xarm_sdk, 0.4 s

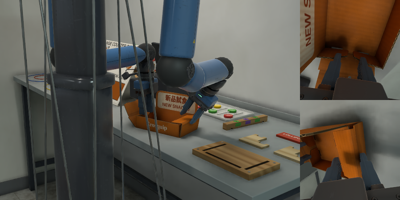R 337 -100 67, 8 55 -83, -6 -83 -55, 38. L 354 92 55, 1 -1 -100, -100 8 -1, 34. Base. Camera -889 -683 468, 83 50 -25, 52 -85 0
right.set_servo_cartesian([336.7, -99.7, 67.5, -146.5, -1.7, -5.4])
right.set_gripper_position(346)
left.set_servo_cartesian([354.0, 91.5, 55.1, -179.2, -0.4, -94.4])
left.set_gripper_position(312)
base.move(0.0, 0.0, 0.0)

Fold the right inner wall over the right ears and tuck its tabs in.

right.set_servo_cartesian([338.7, -92.8, 42.2, -161.3, -2.3, -4.8])
right.set_gripper_position(247)
left.set_servo_cartesian([352.8, 93.7, 43.9, -180.0, -0.1, -94.4])
left.set_gripper_position(326)
base.move(-0.1, 0.2, 0.0)
